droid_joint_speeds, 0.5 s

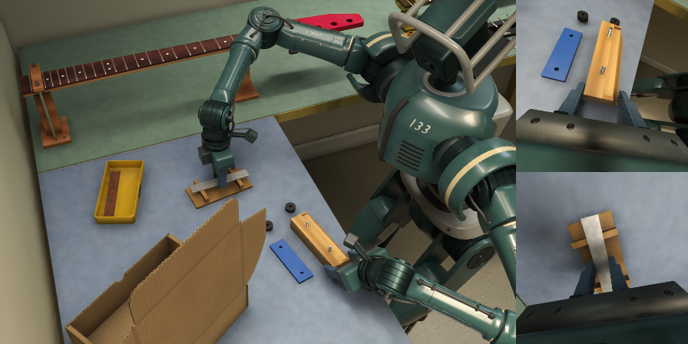R joints 106 35 -112 90 -76 78 48, 507 -174 36, 0 0 -100, -4 100 0, 24. L joints 8 69 -17 134 99 -59 -36, 329 160 23, 12 -74 -66, -97 -22 6, 57. Torso joints 382. Base. Camera 772 829 1116, -24 -66 -72, -94 35 -1

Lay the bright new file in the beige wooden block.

[0.09, -0.01, 0.07, 0.07, 0.04, 0.09, -0.10, 0.82, 0.00, 0.00, 0.00, 0.00, 0.00, 0.00, 0.00, 0.51, 0.000, 0.000, 0.000, 0.000]
